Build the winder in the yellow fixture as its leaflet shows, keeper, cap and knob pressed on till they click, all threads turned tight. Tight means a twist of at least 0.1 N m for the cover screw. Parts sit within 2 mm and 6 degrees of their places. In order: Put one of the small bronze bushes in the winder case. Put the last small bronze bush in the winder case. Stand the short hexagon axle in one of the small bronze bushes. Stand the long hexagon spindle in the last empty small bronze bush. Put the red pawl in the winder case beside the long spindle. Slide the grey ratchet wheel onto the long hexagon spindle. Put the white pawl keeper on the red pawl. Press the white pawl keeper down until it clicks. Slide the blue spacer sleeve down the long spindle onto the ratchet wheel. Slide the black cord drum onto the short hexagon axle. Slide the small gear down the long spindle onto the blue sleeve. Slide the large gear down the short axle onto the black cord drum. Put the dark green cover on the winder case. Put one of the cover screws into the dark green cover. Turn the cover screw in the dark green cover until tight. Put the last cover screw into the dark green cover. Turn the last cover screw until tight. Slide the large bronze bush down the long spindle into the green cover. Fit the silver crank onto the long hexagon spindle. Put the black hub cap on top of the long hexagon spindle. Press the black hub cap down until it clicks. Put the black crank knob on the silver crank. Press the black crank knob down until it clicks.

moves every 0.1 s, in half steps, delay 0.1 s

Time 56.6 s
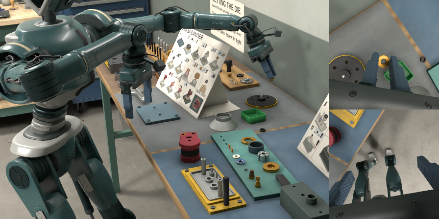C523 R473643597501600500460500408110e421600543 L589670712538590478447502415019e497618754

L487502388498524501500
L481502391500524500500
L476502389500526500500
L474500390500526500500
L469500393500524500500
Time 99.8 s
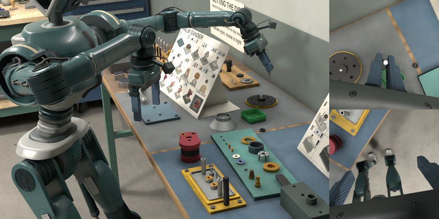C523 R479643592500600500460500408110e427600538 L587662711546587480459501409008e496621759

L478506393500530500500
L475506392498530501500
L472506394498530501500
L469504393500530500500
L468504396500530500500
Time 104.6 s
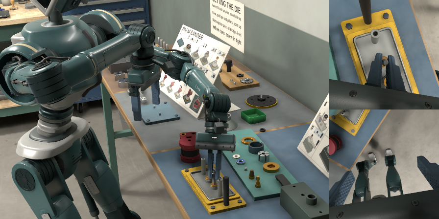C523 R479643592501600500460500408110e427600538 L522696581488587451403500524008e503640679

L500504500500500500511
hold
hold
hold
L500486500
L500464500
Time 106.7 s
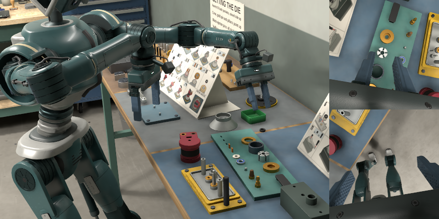C523 R479643592501600500460500408110e427600538 L566663630517586453405500468031e513623717

L552482599500472500500
L548482599500470500500
L544484601500470500500
L541486603502472499500
L538486607502472499500
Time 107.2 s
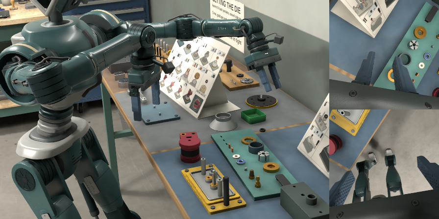C523 R479643592501600500460500408110e427600538 L581657660530586460419500441031e510621735

L534488607500470500500
L531488607501470502500
L528490609501470502500
L526490610500470500500
L521492610500470500500
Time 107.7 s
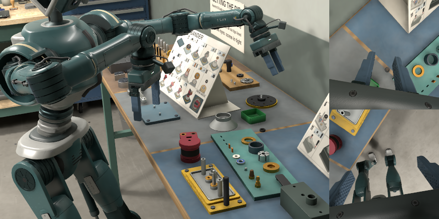C523 R479643592501600500460500408110e427600538 L589654686539587469437501423031e506619745

L518492612500470500500
L513492612502472499500
L509494612502472499500e474490540
L504496613500470500500e473490538
L502496612500472500500
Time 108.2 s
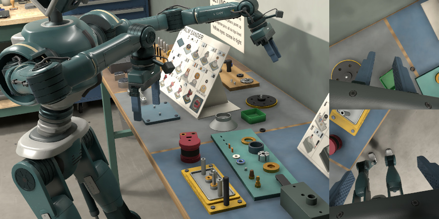C523 R479643592500600500460500408110e427600538 L593652720547587482463501407031e498617758

L499496611500472500500
L496498613500472500500
L491500613500472500500
L487502614502474499500
L481504612502474499500
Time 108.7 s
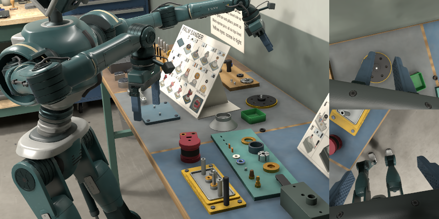C523 R479643592501600500460500408110e427600538 L592651751550587495489501401031e490617766

L478506611500474500500
L475510609500476500500
L472514608500476500500
L468520606500476500500
L465528600500478500500
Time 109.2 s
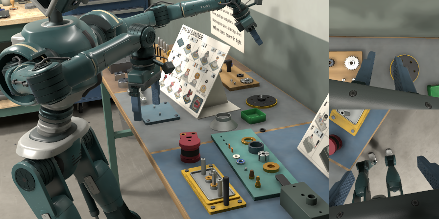C523 R479643592501600500460500408110e427600538 L585654782550586507512501401031e482617773

L467542588502478499500
L473556566502480499500
L483558542500486500500
L492550518
L498534504
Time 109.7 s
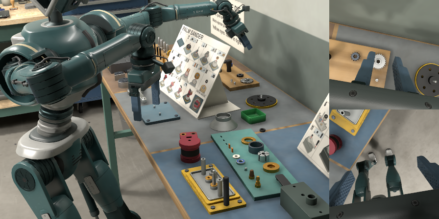C523 R479643592501600500460500408110e427600538 L578667800548586515528501404031e478619776

hold
hold
hold
hold
hold
B498502500
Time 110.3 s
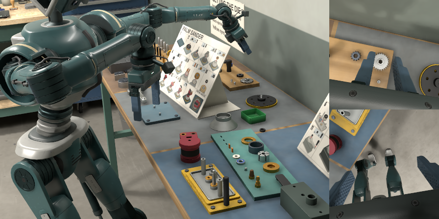C523 R479643592500600500460500408110e427600538 L578670800548586515528501404031e478619776

B495506500
B492511500
B489515500
B485518500
B482522499
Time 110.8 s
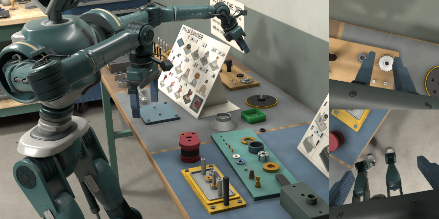C523 R477643598500600500460500408110e426600543 L576670806548586515528501404031e476619781

B480525499
B478528500
B476531500
B474533499
B472535499
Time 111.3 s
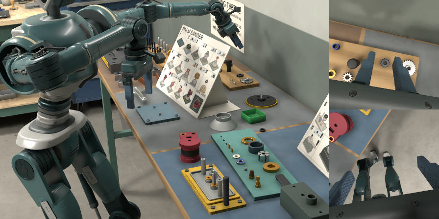C523 R472643616500600500460500408110e421600561 L571670824548586515528501404031e472619798

B471536500
B470538500
B470538499
B470538499
B471537499
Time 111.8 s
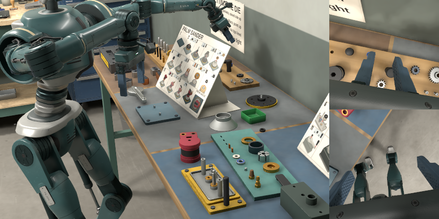C523 R465643642500600500460500408110e414600586 L565670849548586515528501404031e465619823

B472535500
B473534500
B474532499
B476531499
B478528500
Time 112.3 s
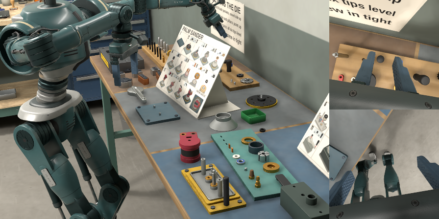C523 R458643665501600500460500409110e407600609 L559670872548586515528501404031e459619847

B480525500
B484520499
B487517499
B489513500
B492510500
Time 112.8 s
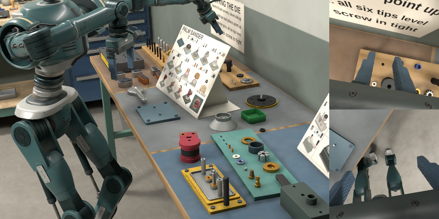C523 R455643679501600500459500409110e403600625 L555670886548586515527501404031e455619862

L500500500 B496505500
hold
hold
hold
hold
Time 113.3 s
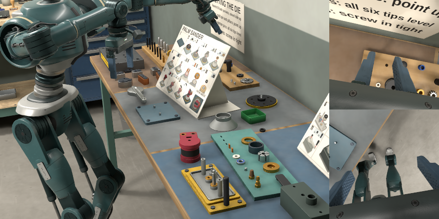C523 R454643681500600500459500409110e402600628 L555670889548586515527501404031e454619865

L488504519500498500500
L478510531
L482522524501498502500
L491532512
L499524503
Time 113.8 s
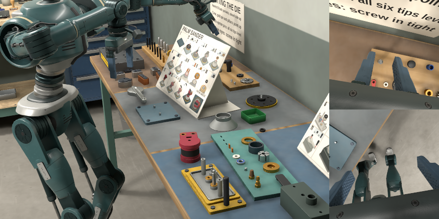C523 R454643682501600500459500409110e402600628 L551673893548586516529501404031e452619867

hold
hold
hold
L498514501
L498530501
L498548501
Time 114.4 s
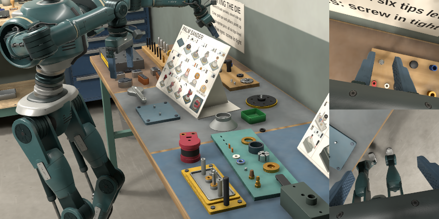C523 R454643681500600500459500409110e402600628 L551677894548587516529502404031e452620867

L500556500
L500558500
L500554500
L500540500
L499526498
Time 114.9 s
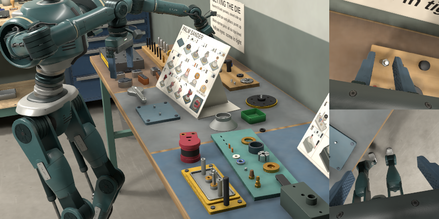C523 R454643681501600500459500409110e402600628 L551691894547587516529502404031e455623865

L499514498
hold
hold
L500500500499500498468
hold
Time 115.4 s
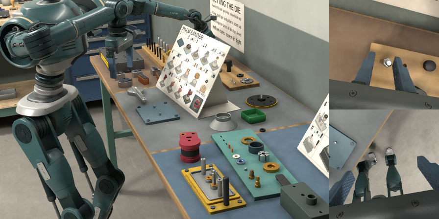C523 R454643681500600500459500409110e402600628 L551695894548587516529501404031e456624864

hold
hold
hold
hold
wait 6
L502478499
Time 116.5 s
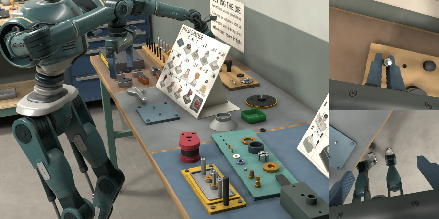C523 R454643681500600500459500409110e402600628 L551695894548586515529501404009e456624864

L502454499
L500432500
L500418500
L500410500
L500414500
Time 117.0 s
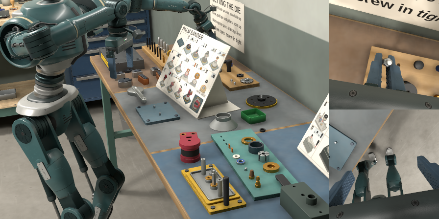C523 R454643681500600500459500409110e402600628 L551681894548586516529501404009e453620866

L500430500
L502450499
L501474502
hold
hold
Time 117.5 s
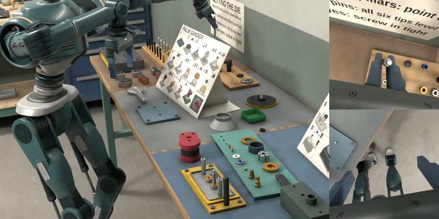C523 R454643681500600500459500409110e402600628 L551665894548586515529501404009e451618867

hold
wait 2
B502497499
B505492497
B509487494
B513482492
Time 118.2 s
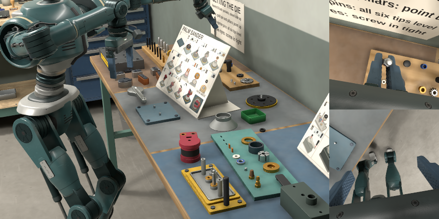C523 R454643679501600499459500409110e401600625 L552665890548586515528501404009e453618863

B517478490
B519474489
B521470488
B522467486
B524465485
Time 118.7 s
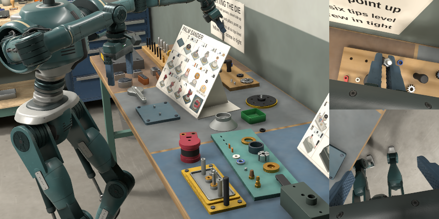C523 R454643661500600499456500410110e400600610 L560665869549586513525501403009e460618847

B525464485
B526463485
B526464484
B525465484
B523467486
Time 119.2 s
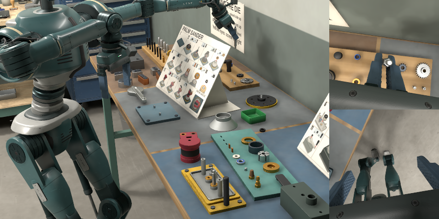C523 R453643630500600500450500413110e395600581 L572665831549586510518501402009e471618813

L500500500 B521469487
B519473488
B516477490
B513481492
B510486494
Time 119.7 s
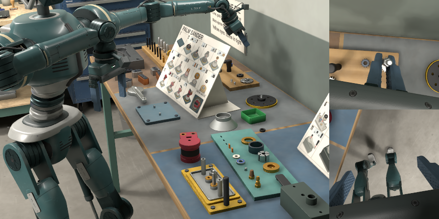C523 R451643609500600500446500416110e391600563 L579665804550586508514501401009e477618792

B507491496
hold
hold
hold
hold
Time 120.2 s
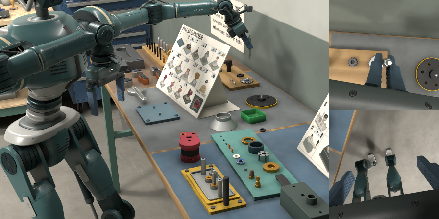C523 R450643604500600500445500416110e390600560 L580665798550586508513501401009e478618788

hold
L508498477500502500500
L514500453500504500500
L522500425500506500500
L524498408500508500500
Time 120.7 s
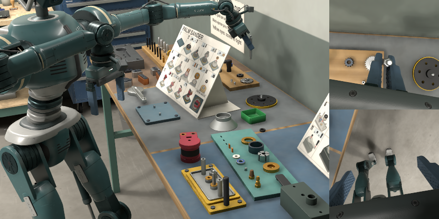C523 R450643605500600499445500416110e390600560 L582665791550586507511501401009e480619786

L524498397500510500500
L522500393500512500500
L518500391500512500500
L514500391500512500500
L509500391500512500500
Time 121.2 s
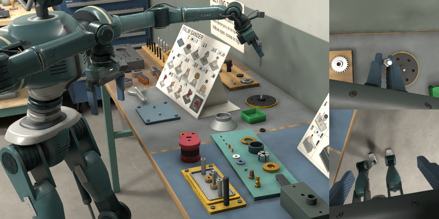C523 R450643604500600499445500416110e390600560 L588665766550586502502501400009e486621780

L506500390500512500500
L502500391500512500500
L500500392500512500500
L498500391497512499500
L494500393500512500500e523498459
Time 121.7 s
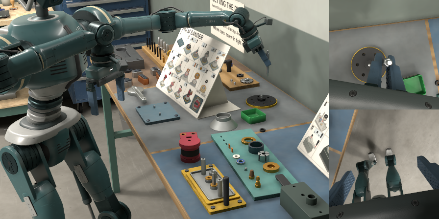C523 R450643604500600499445500416110e390600560 L589665732550586496489501401009e495623767

L489500391500514500500
L486498391500514500500
L482500393500514500500
L481500394500512500500
L476500394498512501500
